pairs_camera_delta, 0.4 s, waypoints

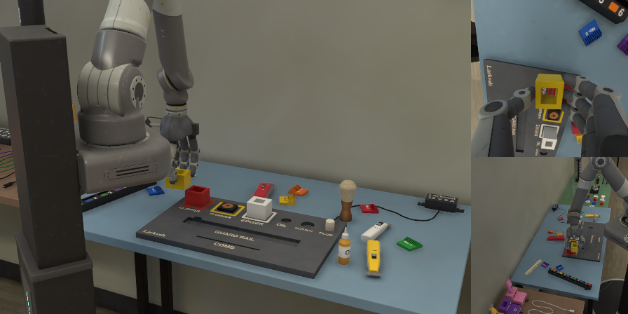R -167 43 1695, -1 94 34, 30 -32 90, 45, tips 0 -36 175, 30 33 178, 0 33 178, -30 33 178. Base. Camera 732, 0 -94 -33

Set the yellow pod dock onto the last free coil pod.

position x=+128 y=+8 z=-17 rotation rx=-0.1 ry=+6.3 rz=+1.8 grip=-15 thumb thumb_x=+0 thumb_y=+11 thumb_z=-3 index index_x=+0 index_y=-5 index_z=-1 middle middle_x=+0 middle_y=-7 middle_z=-1 ring ring_x=+0 ring_y=-5 ring_z=-1 | base forward=+0 left=+0 turn_left=+0.0
